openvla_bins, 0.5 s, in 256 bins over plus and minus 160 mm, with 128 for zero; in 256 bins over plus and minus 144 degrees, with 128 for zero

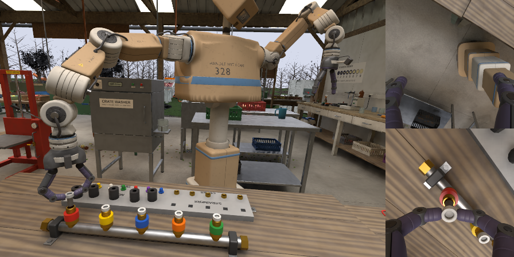R -334 190 530, -4 97 23, 76 -12 64, 16, tips 0 -17 130, 0 15 130. L 601 -170 888, -4 97 23, -90 7 -44, 126, tips 0 75 146, 0 -74 147. Base. Camera 1275, 4 -97 -23

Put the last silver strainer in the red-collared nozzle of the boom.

127 147 132 128 128 128 2 128 128 128 128 128 128 128 128 128 128 128 128 255 128 128 128 128 128 128 128 128 128
